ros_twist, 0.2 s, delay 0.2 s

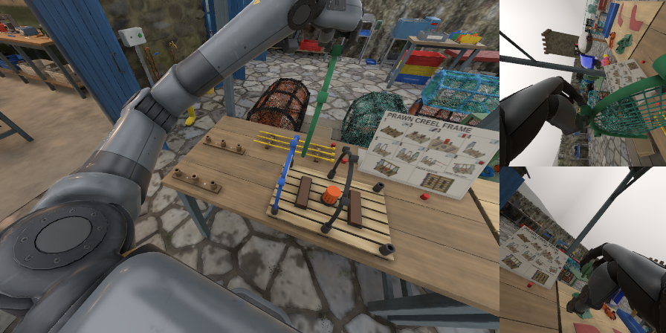R 421 -528 332, 65 -15 -74, 73 -15 67, 52, tips 16 0 124, 28 92 125, 6 44 75, -13 40 66. L 678 42 545, 72 -6 -69, -20 94 -29, 0, tips 16 -36 122, 25 -58 124, 6 -44 63, -14 -43 56. Base. Camera 122 33 656, 61 28 -74, 42 -91 0

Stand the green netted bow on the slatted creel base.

right_twist: {linear: {x: 0.000, y: 0.000, z: 0.000}, angular: {x: 0.00, y: 0.00, z: 0.00}}
right_gripper: {position: 0.052}
right_thumb: {thumb_x: 0.000, thumb_y: 0.000, thumb_z: 0.000}
right_index: {index_x: 0.000, index_y: 0.000, index_z: 0.000}
right_middle: {middle_x: 0.000, middle_y: 0.000, middle_z: 0.000}
right_ring: {ring_x: 0.000, ring_y: 0.000, ring_z: 0.000}
left_twist: {linear: {x: -0.027, y: -0.234, z: -0.003}, angular: {x: 0.00, y: 0.00, z: 0.00}}
left_gripper: {position: 0.000}
left_thumb: {thumb_x: 0.000, thumb_y: 0.000, thumb_z: 0.000}
left_index: {index_x: 0.000, index_y: 0.000, index_z: 0.000}
left_middle: {middle_x: 0.000, middle_y: 0.000, middle_z: 0.000}
left_ring: {ring_x: 0.000, ring_y: 0.000, ring_z: 0.000}
cmd_vel: {linear: {x: 0.000, y: 0.000}, angular: {z: 0.00}}
